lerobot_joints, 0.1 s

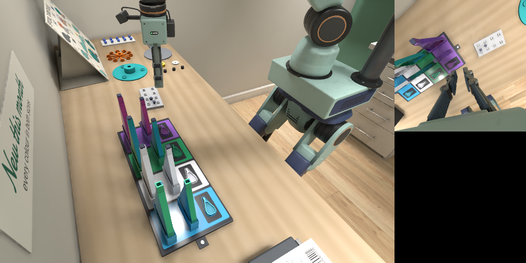R joints 34 28 25 98 -15 57 16, 515 -135 186, 1 -2 -100, -34 -94 2, 21. Torso joints 351. Base. Camera 699 458 543, -35 -64 -68, -89 45 3
{"j1.pos": 33.9, "j2.pos": 28.4, "j3.pos": 25.0, "j4.pos": 97.6, "j5.pos": -15.3, "j6.pos": 56.7, "j7.pos": 16.4, "grip.pos": 15, "t1.pos": 350.8, "forward.pos": 0.0, "left.pos": 0.0, "turn_left.pos": 0.0}

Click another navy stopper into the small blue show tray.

{"j1.pos": 36.3, "j2.pos": 29.4, "j3.pos": 20.1, "j4.pos": 98.6, "j5.pos": -13.2, "j6.pos": 54.0, "j7.pos": 23.9, "grip.pos": 15, "t1.pos": 350.8, "forward.pos": -0.2, "left.pos": 0.0, "turn_left.pos": 0.0}
